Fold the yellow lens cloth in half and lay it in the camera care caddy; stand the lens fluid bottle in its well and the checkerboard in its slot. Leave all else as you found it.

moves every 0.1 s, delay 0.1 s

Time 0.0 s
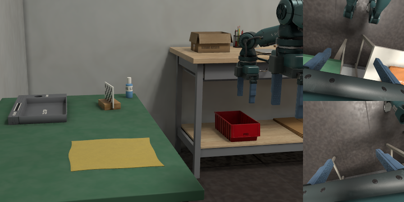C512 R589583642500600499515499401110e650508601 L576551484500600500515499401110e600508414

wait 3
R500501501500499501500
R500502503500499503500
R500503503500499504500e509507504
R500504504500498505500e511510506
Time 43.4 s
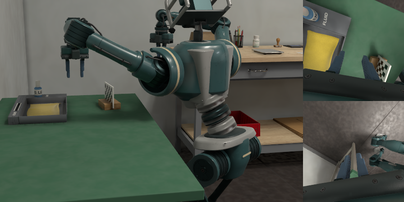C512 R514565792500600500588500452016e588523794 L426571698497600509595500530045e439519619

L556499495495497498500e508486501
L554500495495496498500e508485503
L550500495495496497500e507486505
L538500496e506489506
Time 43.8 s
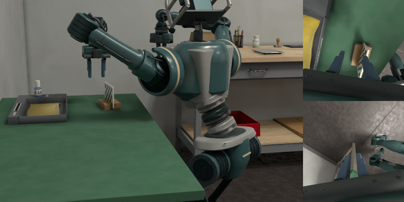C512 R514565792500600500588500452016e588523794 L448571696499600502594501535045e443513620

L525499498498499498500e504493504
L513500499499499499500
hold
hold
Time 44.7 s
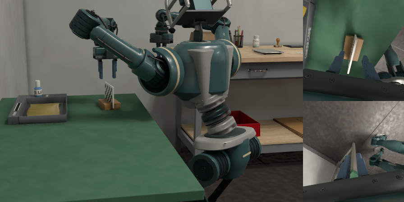C512 R514565792500600500588500452016e588523794 L455573695500600500593500536045e443512621

L500524500
L501522500
L500517500
L500511500
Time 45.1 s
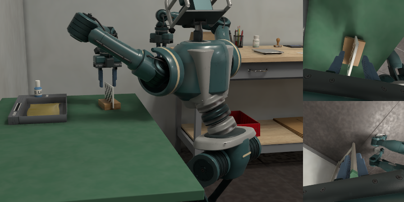C512 R514565792500600500588500452016e588523794 L455581695500600500593500537045e441515622

L500506500
hold
hold
hold
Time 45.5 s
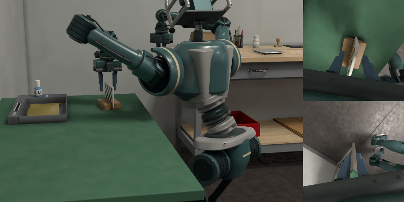C512 R514565792500600500588500452016e588523794 L455585695500600500593500537045e440516623

L500499500500500500460
L500500500500500500460
L500500500500500500460
L500500500500500500467
hold
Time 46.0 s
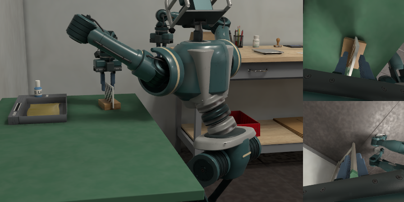C512 R514565792500600500588500452016e588523794 L455585695500600500593500537020e440516623

hold
hold
hold
hold
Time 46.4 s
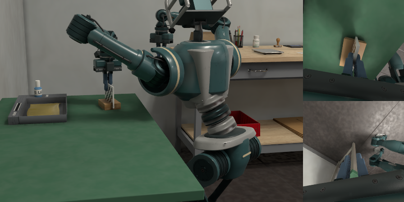C512 R514565792500600500588500452016e588523794 L455584695500600500593500537005e440516623

hold
L500495500
L500489500e504494499
L499481500
L496477499
L486478495500501500500
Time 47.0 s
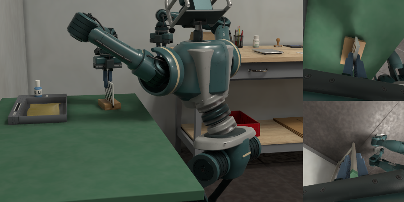C512 R514565792500600500588500452016e588523794 L454579695500600500593500537005e442513621

L475483491500502500500
L463490487500503500500
L453496484499503500500e498512484
L449500483499503500500
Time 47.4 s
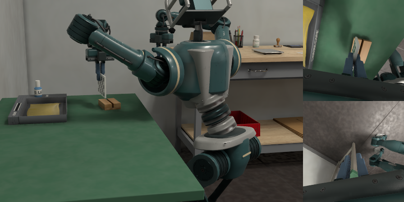C512 R514565792500600500588500452016e588523794 L442573691500600501594500534005e441518615

L448500482500503501500e495518487
L448500482500503501500e493521490
L448500482500503501500
L448500482499503501500
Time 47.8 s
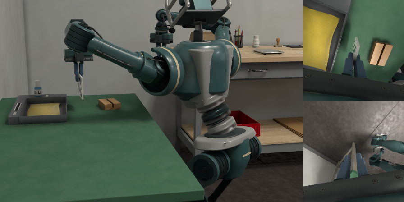C512 R514565792500600500588500452016e589523794 L421573683500600500595499530005e439525611

L449499482499503501500
L449499482500503501500
L448500482500503500500
L448500482500504501500e495500513
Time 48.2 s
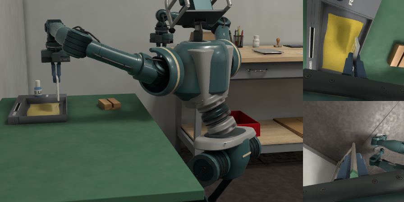C512 R514565792500600500588500452016e588523794 L400573676500600500597500526005e437528612

L448500483500504501500
L449499483500503501500
L452501484499503501500
L461505488
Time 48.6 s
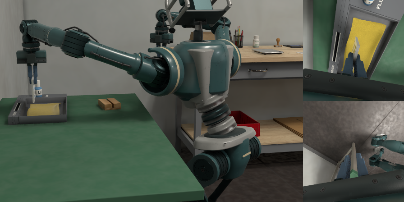C512 R514565792500600500588500452016e588523794 L381573669501600501598499521005e435528618

L472508492500502501500
L484509496
L493508499
hold
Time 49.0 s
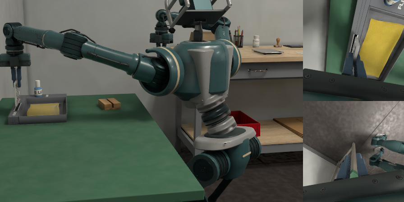C512 R514565792500600500588500452016e588523794 L368576665500600500598500519005e432531627

hold
hold
L501501501
hold
L501502501
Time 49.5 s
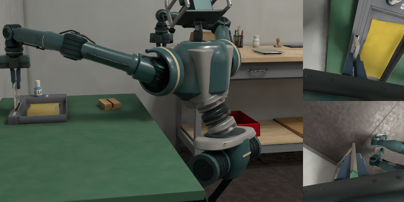C512 R514565792500600500588500452016e588523794 L368577665500600500598500519005e432531627

L501503501
L501504501
L501505500
L500507500
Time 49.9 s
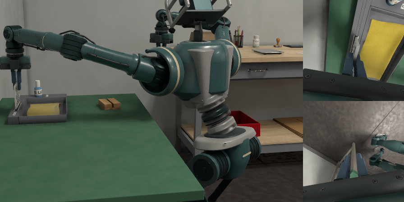C512 R514565792500600500588500452016e588523794 L369578665500600500598500519005e432532626

L500510500
L500514500
L501515500
L500512500
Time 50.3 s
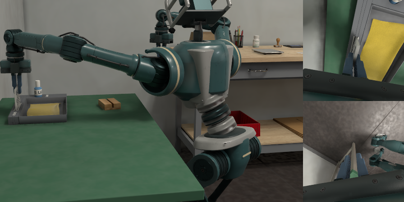C512 R514565792500600500588500452016e588523794 L369583665500600500598500519005e432534625

L500507500
L500503500
hold
L500503500499500499500
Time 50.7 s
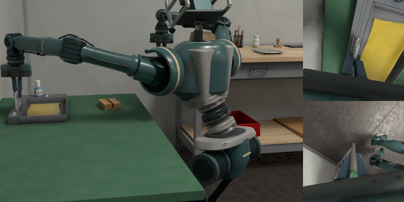C512 R514565792500600500588500452016e588523794 L369585665500600501598500519005e432534624

hold
hold
L500504500499500500529
hold
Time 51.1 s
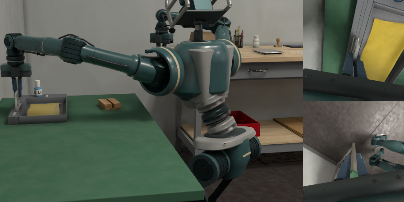C512 R514565792500600500588500452016e588523794 L369585665500600500598500519007e432535625

hold
hold
L500499500
hold
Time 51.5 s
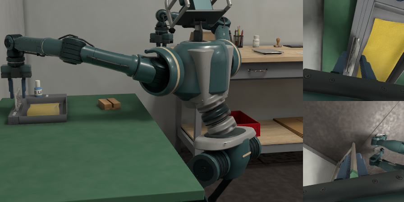C512 R514565792500600500588500452016e588523794 L369586665500600499598500519034e432535625

L500498500
L500493500
L500486500
L502475500
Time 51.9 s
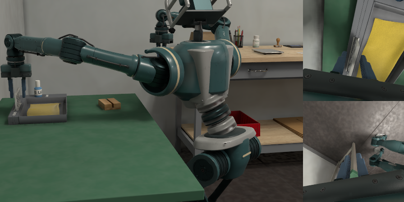C512 R514565792500600500588500452016e588523794 L369584665500600500598500519034e432534625

L506468499
L516466496e508483488
L527470493
L539475491
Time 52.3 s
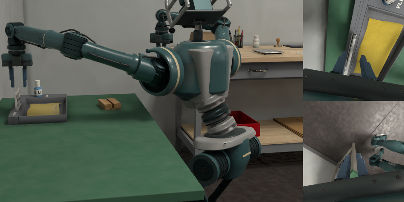C512 R514565792500600500588500452016e588523794 L372573665500600500598500519034e434529623

L546480489
L548483488
L546484489
L535488492
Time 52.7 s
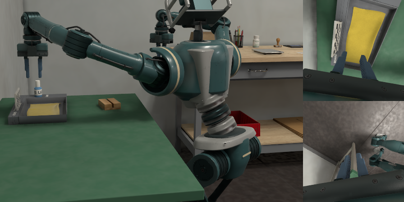C512 R514565792500600500588500452016e588523794 L392563660499600499598501519034e441528604

L524492495
L512497497
hold
L500500500
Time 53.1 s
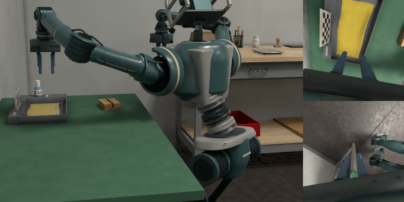C512 R514565792500600500588500452016e588523794 L400560658500600499598501519034e442530600

hold
hold
hold
hold
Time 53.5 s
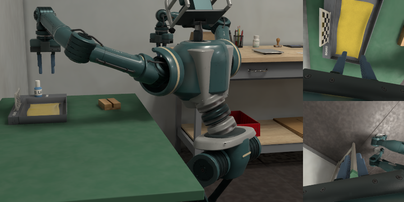C512 R514565792500600500588500452016e588523794 L400560658500600499598500519034e442529601

hold
hold
hold
hold
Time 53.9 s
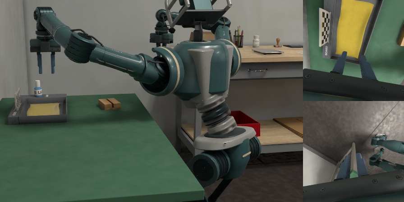C512 R514565792500600500588500452016e588523794 L400560658500600499598500519034e442529601

hold
hold
hold
hold
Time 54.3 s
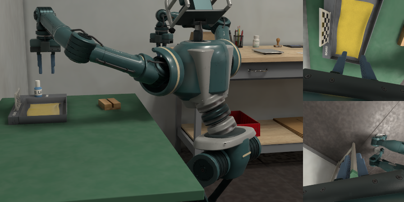C512 R514565792500600500588500452016e588523794 L400560658500600499598500519034e442529601

done
